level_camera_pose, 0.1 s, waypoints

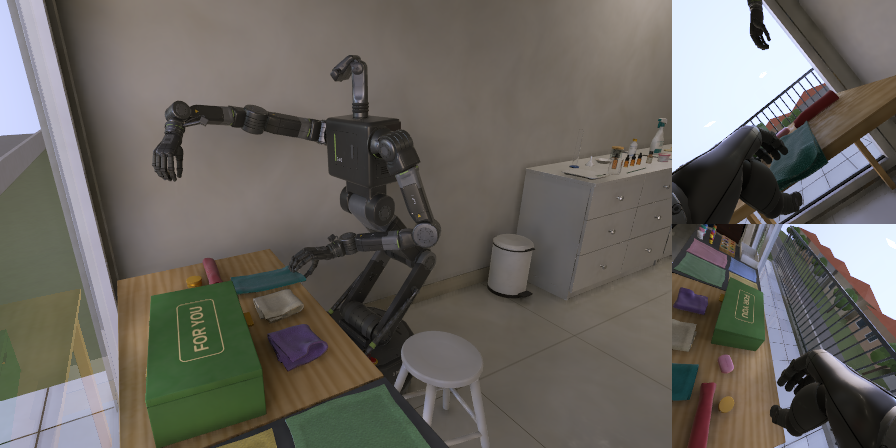R -548 316 1332, 1 100 0, -14 0 -99, 28, tips 15 26 124, 21 68 126, 4 68 125, -13 69 122, -28 71 109. L -151 702 1368, -59 76 -26, 70 64 31, 56, tips 15 -12 125, 21 -83 126, 4 -83 126, -13 -83 121, -28 -85 110. Base. Camera 1419, -1 35 94, 100 1 0
R363579583501600500486500401028t500500500i500500500m500500500r500500500l500500500 L462676592441576474570564531056t500500500i500500500m500500500r500500500l500500500 B500500500

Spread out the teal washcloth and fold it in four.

R363579583501600500487500401027i500499500r500499500 L461678592441577474571564530055
